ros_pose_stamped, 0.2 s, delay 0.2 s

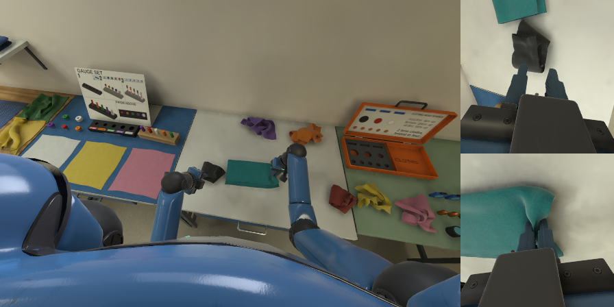R 518 -142 819, -1 22 -97, 7 -97 -22, 9. L 378 188 934, 48 -16 -86, -82 27 -50, 30. Base. Head 10 58. Camera 96 12 1638, 52 9 -85, 17 -98 0
right_pose: {position: {x: 0.5177, y: -0.1416, z: 0.8190}, orientation: {x: -0.993, y: -0.035, z: 0.003, w: 0.112}}
right_gripper: {position: 0.0088}
left_pose: {position: {x: 0.3784, y: 0.1875, z: 0.9342}, orientation: {x: -0.566, y: 0.782, z: -0.211, w: 0.153}}
left_gripper: {position: 0.0301}
base: {forward: 0.0000, left: 0.0000, turn_left: 0.000}
head: {pan: 0.174, tilt: 1.013}

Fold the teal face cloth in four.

right_pose: {position: {x: 0.5166, y: -0.1393, z: 0.8202}, orientation: {x: -0.994, y: -0.035, z: 0.004, w: 0.106}}
right_gripper: {position: 0.0044}
left_pose: {position: {x: 0.3794, y: 0.1891, z: 0.9339}, orientation: {x: -0.566, y: 0.782, z: -0.211, w: 0.152}}
base: {forward: 0.0002, left: 0.0002, turn_left: 0.000}
head: {pan: 0.176, tilt: 1.013}
